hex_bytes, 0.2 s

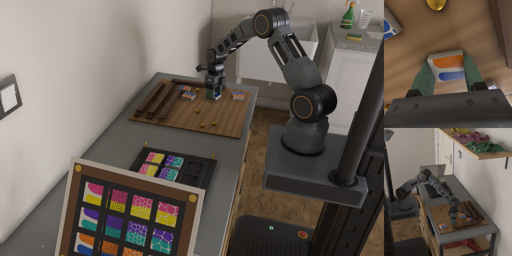R 128 708 1407, 0 100 0, 56 0 83, 51. Base. Camera 737, 2 54 84, 100 -4 0

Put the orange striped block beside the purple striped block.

7F87E46FE8008008008F3800800800
